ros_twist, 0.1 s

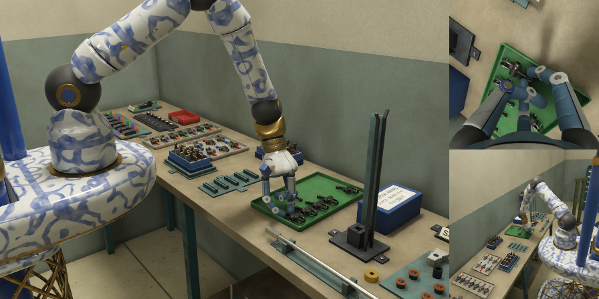R 450 -246 20, -6 -38 -92, -2 93 -38, 21, tips 0 28 102, 13 6 146, -11 5 145. Base. Camera -178 -898 539, 53 77 -37, 81 -58 -4

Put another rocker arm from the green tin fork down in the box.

twist: {linear: {x: 0.000, y: 0.000, z: 0.000}, angular: {x: 0.00, y: 0.00, z: 0.00}}
gripper: {position: 0.025}
thumb: {thumb_x: 0.000, thumb_y: 0.000, thumb_z: 0.000}
index: {index_x: 0.000, index_y: 0.000, index_z: 0.000}
middle: {middle_x: -0.022, middle_y: 0.023, middle_z: 0.011}
cmd_vel: {linear: {x: 0.000, y: 0.000}, angular: {z: 0.00}}
